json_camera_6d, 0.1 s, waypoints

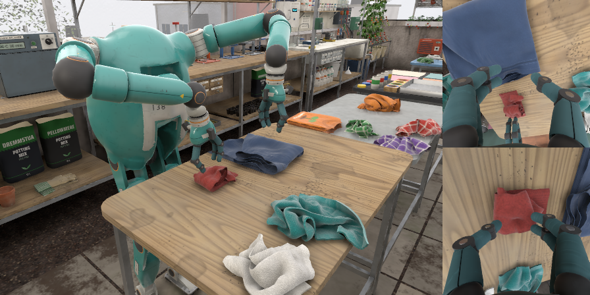R -37 47 999, 17 82 55, 62 -52 59, 49, tips 0 -33 146, 12 32 147, -12 33 147. L 179 -77 1102, 1 92 39, 52 33 -79, 49, tips 0 34 146, 12 -33 147, -12 -32 147. Base. Camera 1317, -1 -92 -39
{"right": {"position": [-0.037, 0.047, 0.999], "rotation": [-0.767, -0.238, 0.595, 0.619, -0.519, 0.590], "gripper": 0.049, "thumb": [0.000, -0.033, 0.146], "index": [0.012, 0.032, 0.147], "middle": [-0.012, 0.033, 0.147]}, "left": {"position": [0.179, -0.077, 1.102], "rotation": [0.853, -0.217, 0.474, 0.522, 0.329, -0.787], "gripper": 0.049, "thumb": [0.000, 0.034, 0.146], "index": [0.012, -0.033, 0.147], "middle": [-0.012, -0.032, 0.147]}, "base": [0.000, 0.000, 0.000]}

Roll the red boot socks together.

{"right": {"position": [-0.051, 0.054, 0.985], "rotation": [-0.769, -0.244, 0.591, 0.604, -0.580, 0.547], "gripper": 0.052, "thumb": [0.000, -0.035, 0.146], "index": [0.012, 0.034, 0.147], "middle": [-0.012, 0.034, 0.147]}, "left": {"position": [0.178, -0.079, 1.103], "rotation": [0.853, -0.217, 0.474, 0.522, 0.329, -0.787], "gripper": 0.049, "thumb": [0.000, 0.033, 0.146], "index": [0.012, -0.033, 0.147], "middle": [-0.012, -0.033, 0.147]}, "base": [0.000, 0.000, 0.000]}
